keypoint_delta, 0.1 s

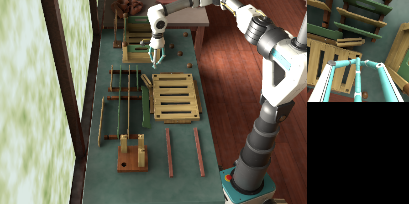R 43 1242 1526, -1 100 -1, 20 1 98, 5, tips 0 -8 199, -3 4 197, 12 -7 192. Base. Camera 1328, 2 71 71, 100 -2 0

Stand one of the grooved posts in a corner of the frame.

R499500501502500504500500494t500502501i505498502m485508507 B500500500
